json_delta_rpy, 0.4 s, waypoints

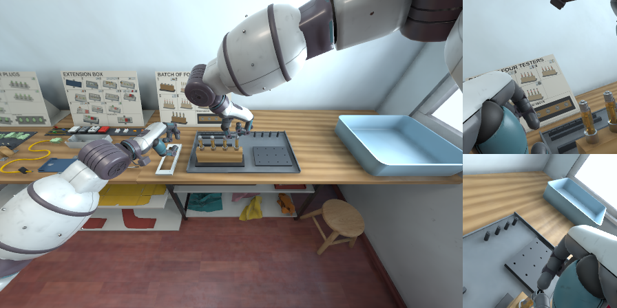R 717 -26 156, 2 1 -100, 26 -96 0, 1, tips 23 42 134, 27 69 136, 9 56 78. L 703 217 133, 45 -39 -80, -86 7 -51, 10, tips 24 -36 133, 26 -80 135, 9 -54 93. Base. Head 0 45. Camera 232 0 544, 71 0 -71, 0 -100 0

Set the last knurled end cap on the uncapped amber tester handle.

{"right": {"position": {"x": -2.1, "y": 0.7, "z": -0.2}, "rotation": {"roll": -0.8, "pitch": 0.7, "yaw": -16.7}, "thumb": {"thumb_x": 1.3, "thumb_y": 7.8, "thumb_z": -3.5}, "index": {"index_x": 1.1, "index_y": -7.5, "index_z": -4.2}, "middle": {"middle_x": 0.0, "middle_y": 0.0, "middle_z": -0.1}}, "left": {"position": {"x": -0.5, "y": 0.3, "z": 0.5}, "rotation": {"roll": -0.1, "pitch": -0.1, "yaw": 0.0}, "thumb": {"thumb_x": 0.0, "thumb_y": 0.3, "thumb_z": 0.3}, "index": {"index_x": -0.4, "index_y": 0.1, "index_z": -0.1}, "middle": {"middle_x": 0.0, "middle_y": 0.0, "middle_z": 0.1}}, "base": {"forward": 0.2, "left": 0.0, "turn_left": 0.0}}
